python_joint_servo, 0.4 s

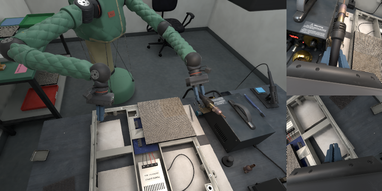R joints 69 85 -68 101 -122 86 82, 697 -785 144, 22 -46 -86, -91 -41 -1, 3. L joints 75 -14 -62 42 -132 49 11, 1048 -387 128, 57 -50 -65, -66 -76 1, 24. Torso joints 537. Camera 1058 -1005 727, -35 57 -74, 84 54 2
right.servo_j([1.209, 1.484, -1.186, 1.761, -2.133, 1.503, 1.434])
right.gripper.move(0.003)
left.servo_j([1.308, -0.241, -1.081, 0.734, -2.304, 0.863, 0.195])
left.gripper.move(0.024)
torso.move(0.537)

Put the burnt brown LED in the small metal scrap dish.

right.servo_j([1.172, 1.582, -1.169, 1.632, -1.888, 1.449, 1.282])
right.gripper.move(0.001)
left.servo_j([1.271, -0.245, -1.105, 0.711, -2.330, 0.807, 0.203])
left.gripper.move(0.000)
